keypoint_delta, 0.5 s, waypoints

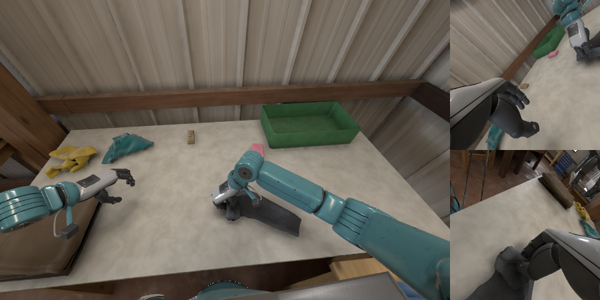R 13 599 268, 24 97 2, -97 24 -7, 3, tips 15 39 123, 20 57 125, 5 57 125. L -316 490 270, 12 97 23, -45 26 -86, 41, tips 15 -19 125, 21 -74 125, 4 -74 125. Base. Head -8 48. Camera 633, 0 74 67, 100 0 0

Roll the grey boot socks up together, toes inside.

R550483503424512495431499496t505533483i500477489m500487494 L500500500501499504497501496t500500500i500500500m500500500 E500500
